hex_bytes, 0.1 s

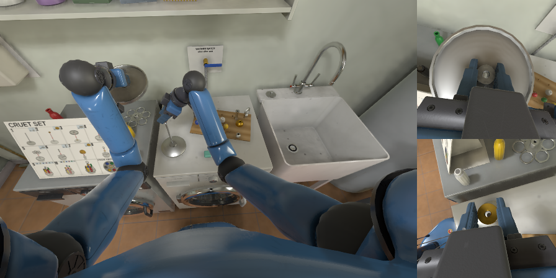R -192 486 444, -65 76 3, 4 -1 100, 33. L -310 341 487, -13 58 80, 99 -1 17, 29. Base. Camera 728, 0 83 56, 100 0 0

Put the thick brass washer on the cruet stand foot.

7D280482981A7FD812FFF800800800800800800FF7800800800
